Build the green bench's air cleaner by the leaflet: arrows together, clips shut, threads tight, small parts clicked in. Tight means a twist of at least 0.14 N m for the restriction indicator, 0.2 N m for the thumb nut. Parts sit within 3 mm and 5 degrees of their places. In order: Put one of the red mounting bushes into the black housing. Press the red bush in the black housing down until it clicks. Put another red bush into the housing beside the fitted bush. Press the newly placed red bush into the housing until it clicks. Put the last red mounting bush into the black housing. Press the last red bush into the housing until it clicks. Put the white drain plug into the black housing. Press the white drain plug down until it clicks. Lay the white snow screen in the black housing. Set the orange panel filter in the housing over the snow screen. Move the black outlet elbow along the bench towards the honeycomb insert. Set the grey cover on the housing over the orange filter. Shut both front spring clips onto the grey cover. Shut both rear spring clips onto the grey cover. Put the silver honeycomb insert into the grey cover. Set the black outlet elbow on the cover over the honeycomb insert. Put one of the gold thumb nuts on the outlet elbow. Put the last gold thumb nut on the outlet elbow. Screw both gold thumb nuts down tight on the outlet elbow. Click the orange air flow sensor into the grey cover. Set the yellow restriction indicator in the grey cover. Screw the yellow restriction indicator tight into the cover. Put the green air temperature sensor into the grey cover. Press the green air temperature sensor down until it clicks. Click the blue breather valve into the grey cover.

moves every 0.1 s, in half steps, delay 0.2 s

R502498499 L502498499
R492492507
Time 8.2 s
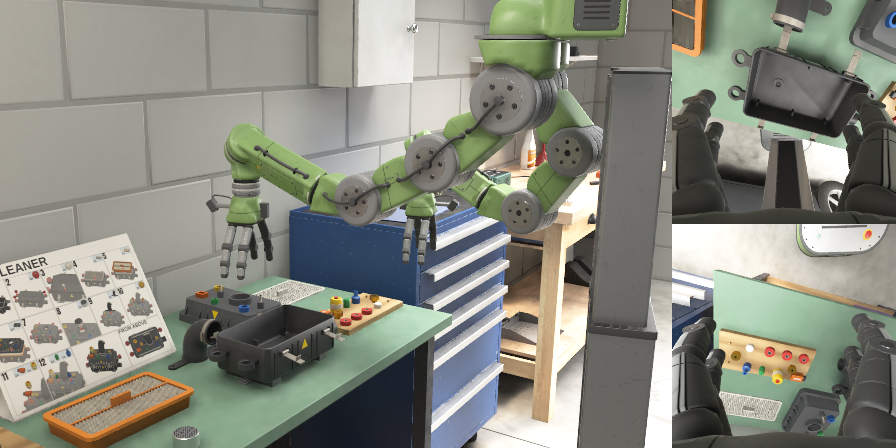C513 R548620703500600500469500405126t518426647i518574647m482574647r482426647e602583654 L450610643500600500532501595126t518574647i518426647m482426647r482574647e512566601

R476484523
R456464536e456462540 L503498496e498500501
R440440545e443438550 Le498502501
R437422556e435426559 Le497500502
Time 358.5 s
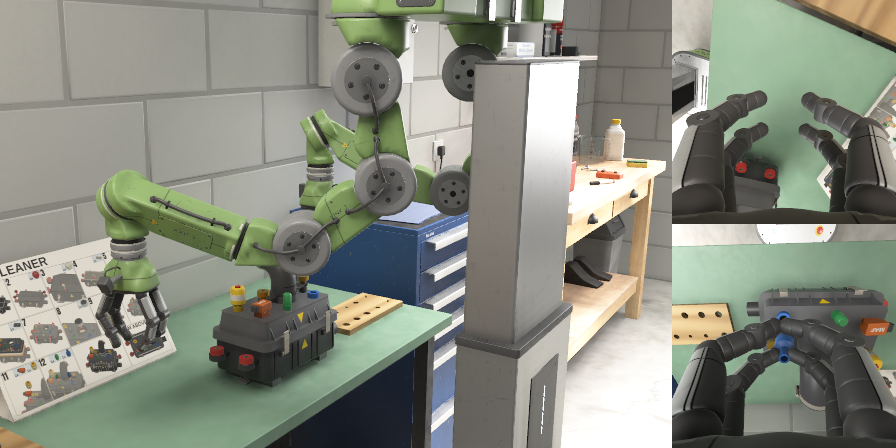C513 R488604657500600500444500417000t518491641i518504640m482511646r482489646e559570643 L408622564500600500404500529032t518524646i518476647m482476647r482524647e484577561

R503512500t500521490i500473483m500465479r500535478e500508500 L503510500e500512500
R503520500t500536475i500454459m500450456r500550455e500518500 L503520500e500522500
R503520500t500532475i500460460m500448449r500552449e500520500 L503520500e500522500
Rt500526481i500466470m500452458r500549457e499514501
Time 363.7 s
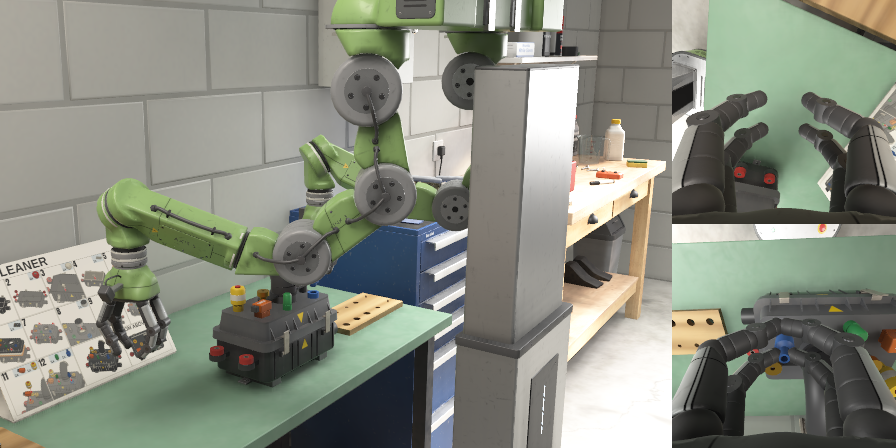C513 R488618657500600500443500418000t518494640i518503639m482510645r482490645e560578642 L409626564500600500404500529032t518524646i518476647m482476647r482524647e484581561

Rt500511493i500482489m500466478r500535478
Rt500505497i500490495m500473485r500527485
Rt500499500i500499500m500482491r500519491
Rt500494503i500508505m500491497r500509497
Rt500491504i500513507m500497499r500503499
Rt500494503i500509505m500494498r500506498
Rt500516492i500479487m500469482r500531482
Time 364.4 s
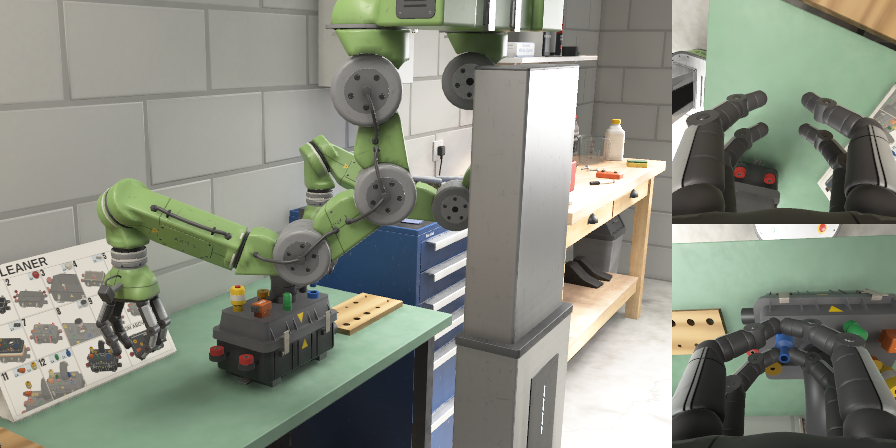C513 R488618657500600500443500418000t518490641i518505640m482511646r482489646e560578642 L409626564500600500404500529032t518524646i518476647m482476647r482524647e484581561

Rt500534477i500456462m500452460r500548459
Rt500536473i500455455m500448449r500552448
Rt500527480i500465468m500451455r500550454
Rt500521486i500471478m500456465r500544465
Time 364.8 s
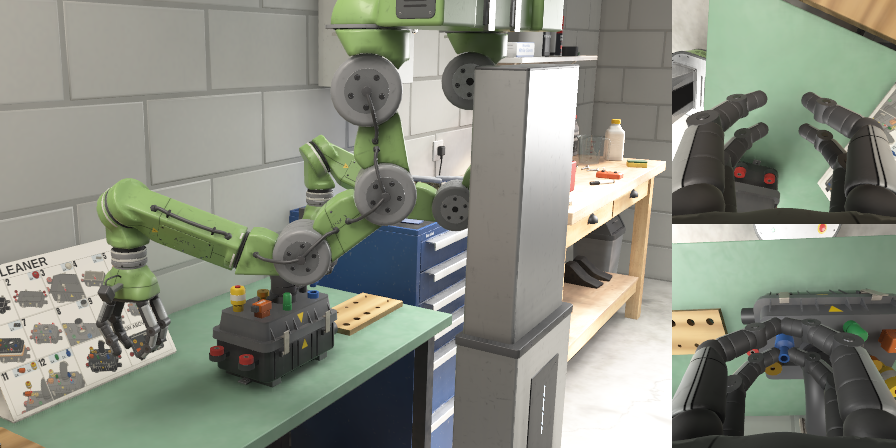C513 R488618657500600500443500418000t518493640i518503639m482510645r482490646e560578642 L409626564500600500404500529032t518524646i518476647m482476647r482524647e484581561

Rt500515490i500478484m500462473r500538473
Rt500509494i500485491m500469481r500532481
Rt500503498i500493497m500476488r500524488
Rt500497501i500502502m500485494r500515494
Rt500491504i500511506m500495498r500505498
Rt500491504i500513506m500497499r500503499
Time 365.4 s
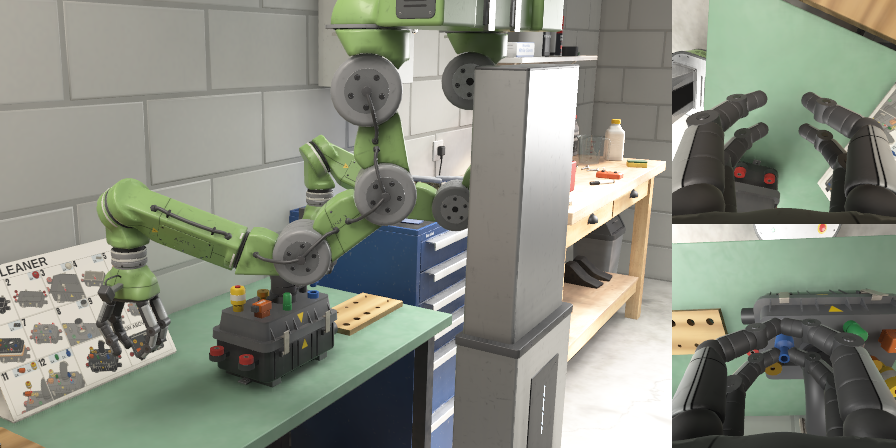C513 R488618657500600500443500418000t518492640i518503639m482510646r482489646e560578642 L409626564500600500404500529032t518524646i518476647m482476647r482524647e484581561

Rt500505498i500494496m500481490r500519490
R503504500t500526485i500466475m500460471r500541471
R503510500t500539471i500452453m500448448r500553448
R501514501t500530476i500462463m500449450r500552449
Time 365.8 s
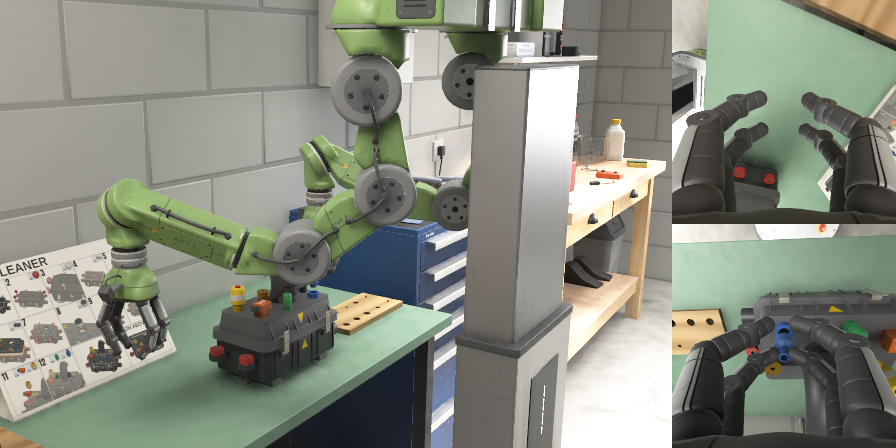C513 R488618657500600500443500418010t518486643i518511644m482511646r482489646e560578642 L409626564500600500404500529032t518524646i518476647m482476647r482524647e484581561

R501514501t500524482i500468473m500453460r500547459
R503512500t500518487i500474481m500458469r500542468
R503510500t500513492i500481488m500465477r500536476
R503510500t500507496i500489494m500472484r500529483
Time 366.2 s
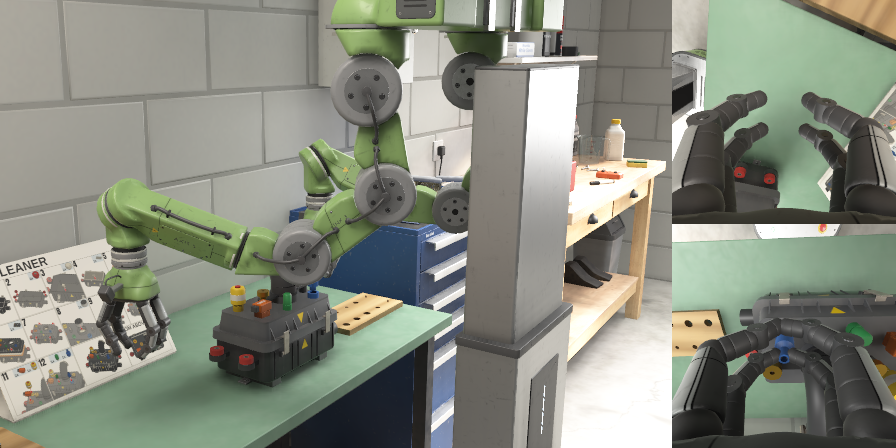C513 R488620657500600500443500418000t518494639i518503638m482510645r482490645e560579642 L409626564500600500404500529032t518524646i518476647m482476647r482524647e484581561

R503514500t500501499i500498499m500480490r500520490
R503520500t500495502i500506504m500489496r500511495
R503524500t500490504i500513507m500498500r500503499
R504530499
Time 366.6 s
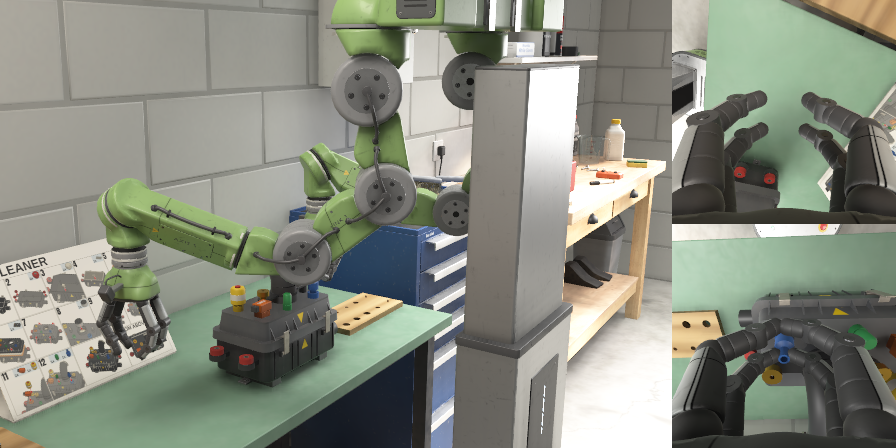C513 R488622657500600500443500418000t518492640i518503639m482510645r482489646e561581642 L409626564500600500404500529032t518524646i518476647m482476647r482524647e484581561

R506534500t500504499i500494498m500485494r500516494 L501500501
R506532500t500506499i500493497m500490497r500512497
Rt500504501i500496499m500494499r500508499
Rt500500502i500501501
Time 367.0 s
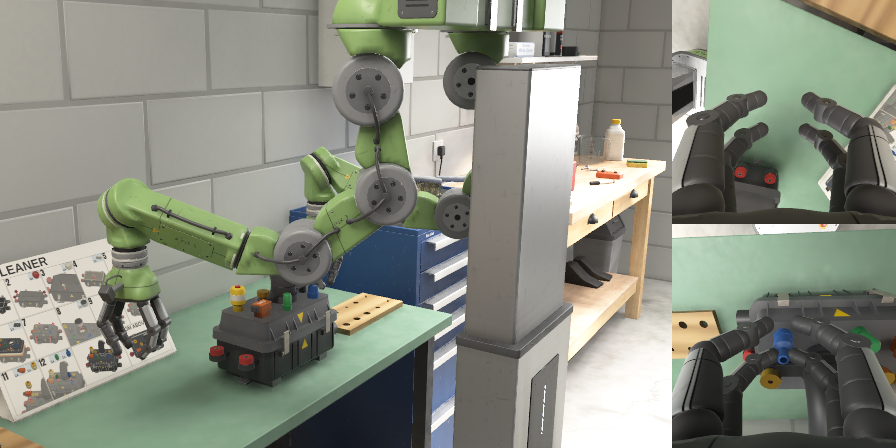C513 R488624657498600501443500418012t518485643i518513645m482511645r482487645e561582642 L409626564500600500404500529032t518524646i518476647m482476647r482524647e483581561

Rt500501501i500501501
Ri500499500
R504530501t500502500
Ri500498500
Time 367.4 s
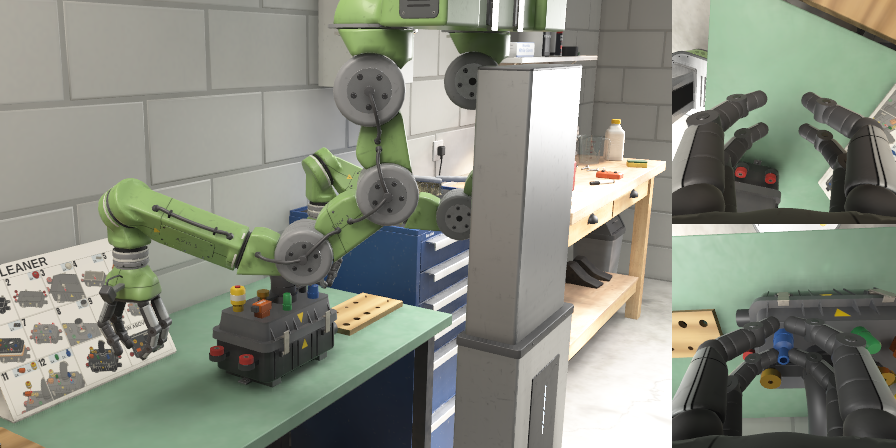C513 R488624657497600502443500418003t518489644i518508643m482511644r482487644e562583642 L409626564500600500404500529032t518524646i518476647m482476647r482524647e484581561

hold
Rt500501500
Ri500499500
hold
Rt500501500i500498500
hold
Ri500499500
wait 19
R504524501t500501500
R504516501t500499501i500501500m500496500r500506500
R504512501t500494501i500508501m500503501r500499501
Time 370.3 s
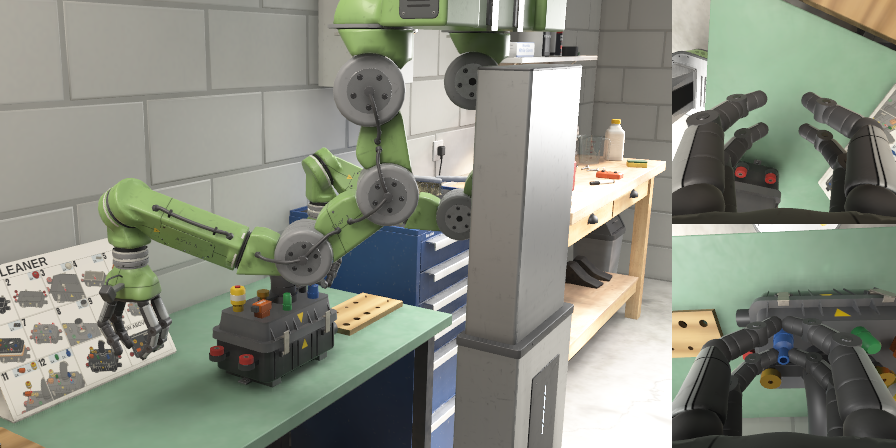C513 R488624657497600502443500418000t518491644i518506644m482511644r482487644e562583642 L409625563500600500404500529032t518524646i518476647m482476647r482524647e483581561

R504508501t500489502i500513503m500509502r500493502
R504504501t500489501i500513502m500510502r500491502
R503500500m500510502r500490502
Rm500505501r500495501
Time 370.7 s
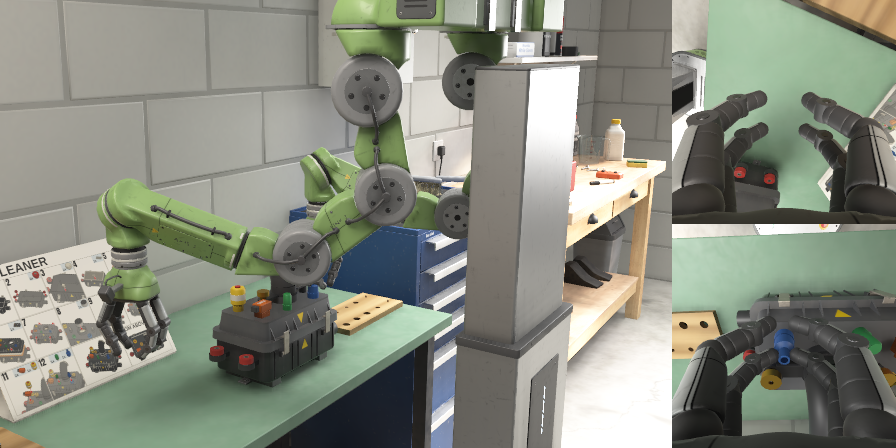C513 R488625657499600501443500418015t518483646i518514646m482515646r482485645e561582642 L409626564500600500404500529032t518524646i518476647m482476647r482524647e483581561

Rm500501500r500499500
hold
hold
R507480496t500497500i500504500m500503500r500497500
